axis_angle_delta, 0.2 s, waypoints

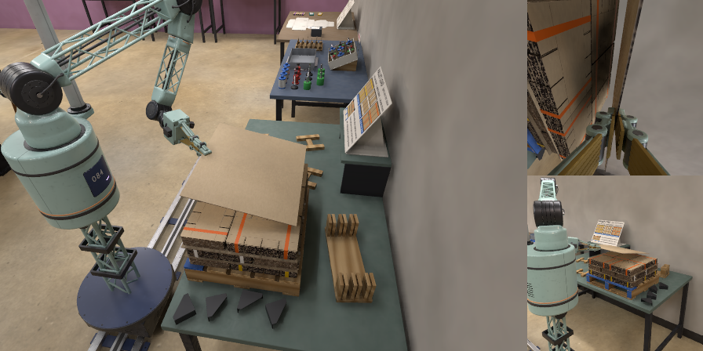R 522 143 351, 79 -59 -17, 21 0 98, 2. Base. Camera 939 -824 1055, -15 76 -63, 99 17 -3

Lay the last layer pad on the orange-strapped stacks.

position: -1.1 -1.8 -3.1; rotation: 0.03 -0.99 -0.15 3.2; gripper: 0.0
